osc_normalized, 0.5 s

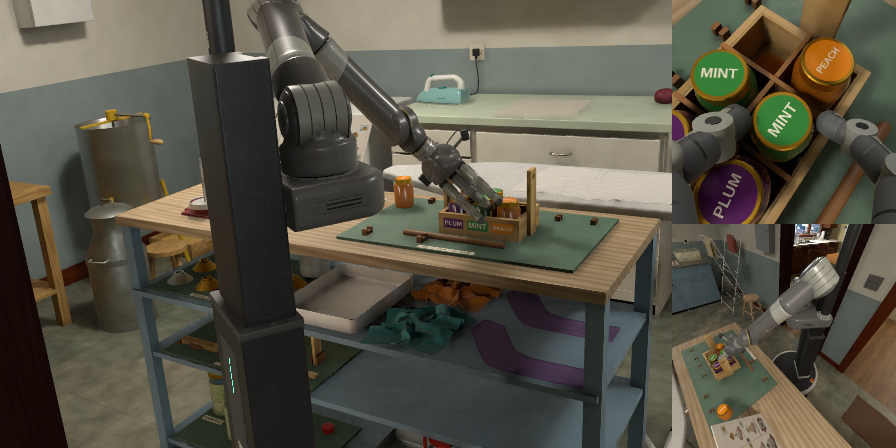R 564 215 102, 65 -29 -71, -39 -92 1, 51, tips 0 -38 176, 30 112 167, 0 36 178, -30 111 168. Base. Camera -437 -1302 645, 35 88 -31, 92 -40 -8

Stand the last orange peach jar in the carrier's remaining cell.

[-0.002, -0.002, 0.161, 0.000, 0.000, 0.000, 0.21, 0.000, -0.029, 0.000, 0.000, 0.044, -0.035, 0.000, 0.028, 0.000, 0.000, 0.050, -0.042, 0.000, 0.000, 0.000]
